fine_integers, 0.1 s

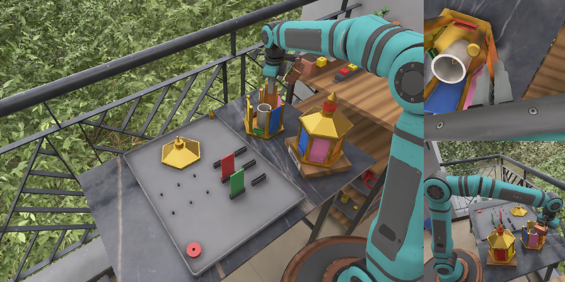R 747 -58 854, 0 0 -100, 64 -76 0, 3. Camera 5 480 1479, 67 -24 -71, -40 -91 -8
74727,-5753,85360,29487,10775,27,307

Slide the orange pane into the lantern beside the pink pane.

74368,-5244,85227,29484,10784,24,8
